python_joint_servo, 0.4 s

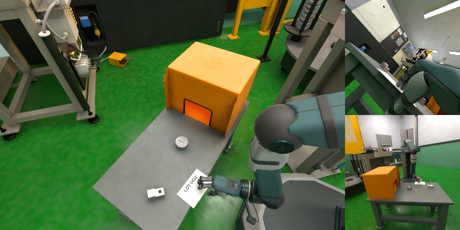R joints -15 114 88 -109 0, 467 128 10, 74 20 -64, 62 17 77, 47, tips 16 -14 122, 21 47 121, 5 49 120. Torso joints 487. Camera 402 385 722, 36 -54 -76, -85 -52 -4
arm.servo_j([-0.269, 1.986, 1.544, -1.907, 0.000])
arm.gripper.move(0.047)
arm.move_thumb(0.016, -0.014, 0.122)
arm.move_index(0.021, 0.047, 0.121)
arm.move_middle(0.005, 0.049, 0.120)
torso.move(0.487)

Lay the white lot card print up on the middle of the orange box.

arm.servo_j([-0.269, 1.990, 1.541, -1.902, 0.000])
arm.gripper.move(0.042)
arm.move_thumb(0.016, -0.007, 0.124)
arm.move_index(0.020, 0.047, 0.121)
arm.move_middle(0.004, 0.048, 0.121)
